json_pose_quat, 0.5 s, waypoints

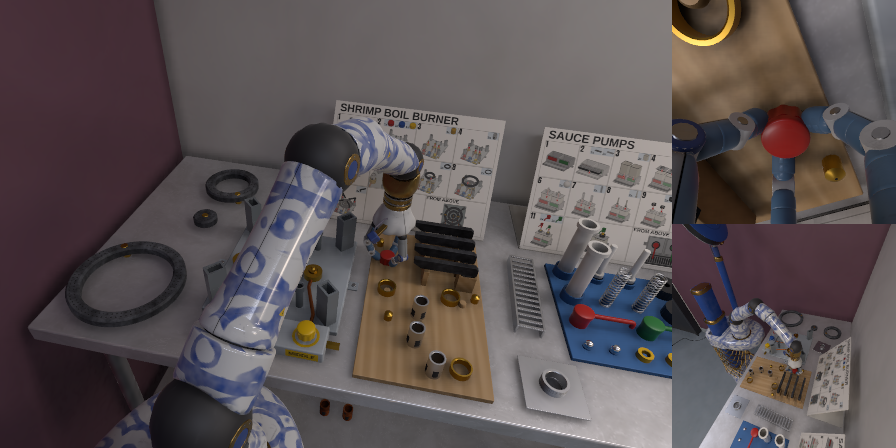R 589 -190 29, 0 -1 -100, 81 58 -1, 27, tips 0 -21 146, 20 11 146, -18 10 146. Base. Camera -159 -168 701, 77 11 -62, 18 -98 6
{"arm": {"position": [0.589, -0.190, 0.029], "rotation": [0.001, 0.458, 0.889, -0.004], "gripper": 0.027, "thumb": [0.000, -0.021, 0.146], "index": [0.020, 0.011, 0.146], "middle": [-0.018, 0.010, 0.146]}, "base": [0.000, 0.000, 0.000]}

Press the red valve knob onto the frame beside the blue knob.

{"arm": {"position": [0.569, -0.167, 0.090], "rotation": [0.001, 0.457, 0.890, -0.004], "gripper": 0.012, "thumb": [0.000, -0.008, 0.140], "index": [0.003, 0.001, 0.137], "middle": [-0.001, 0.001, 0.137]}}
